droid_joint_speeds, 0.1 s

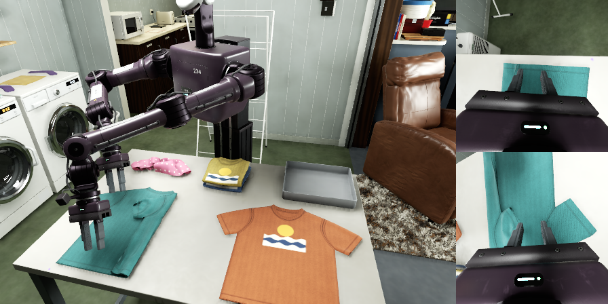R joints 71 46 -86 108 -49 -16 -61, 509 -45 870, 32 46 -83, 43 -85 -31, 36. L joints 84 -13 -113 17 -76 -16 145, 699 135 870, 33 46 -83, 42 -85 -31, 36. Torso joints 704. Base. Camera 909 802 1513, -67 -55 -51, -63 78 -1

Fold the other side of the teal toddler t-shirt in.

[0.07, 0.11, 0.00, 0.01, -0.06, -0.01, -0.10, 0.67, -0.18, -0.31, 2.13, -1.12, 0.48, -1.81, -1.41, 0.67, -0.003, 0.000, 0.000, 0.00]
